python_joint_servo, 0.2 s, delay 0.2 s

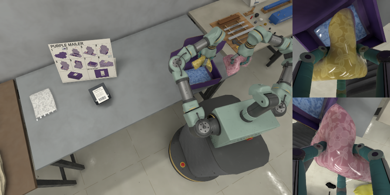R joints 109 48 -81 112 -120 135 -73, 421 -235 1015, 0 0 -100, 0 -100 0, 45, tips 0 -40 147, 22 13 148, -22 14 148. L joints 104 8 -79 83 -126 132 -61, 485 -17 1004, 0 0 -100, 0 -100 0, 43, tips 0 39 147, 22 -13 148, -21 -12 148. Torso joints 248. Base. Camera -128 559 1978, 42 -11 -90, -26 -96 0
right.servo_j([1.904, 0.832, -1.412, 1.950, -2.086, 2.357, -1.265])
right.gripper.move(0.045)
right.move_thumb(0.000, -0.040, 0.147)
right.move_index(0.022, 0.013, 0.148)
right.move_middle(-0.022, 0.014, 0.148)
left.servo_j([1.813, 0.142, -1.375, 1.445, -2.200, 2.301, -1.057])
left.gripper.move(0.043)
left.move_thumb(0.000, 0.039, 0.147)
left.move_index(0.022, -0.013, 0.148)
left.move_middle(-0.021, -0.012, 0.148)
torso.move(0.248)
base.move(0.000, 0.000, 0.000)

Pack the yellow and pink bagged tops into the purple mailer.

right.servo_j([1.902, 0.833, -1.411, 1.952, -2.087, 2.356, -1.264])
right.gripper.move(0.030)
right.move_thumb(0.000, -0.036, 0.146)
right.move_index(0.018, 0.011, 0.147)
right.move_middle(-0.019, 0.011, 0.147)
left.servo_j([1.629, 0.162, -1.390, 1.550, -2.295, 2.198, -0.947])
left.gripper.move(0.028)
left.move_thumb(0.000, 0.036, 0.147)
left.move_index(0.018, -0.010, 0.147)
left.move_middle(-0.019, -0.011, 0.147)
torso.move(0.249)
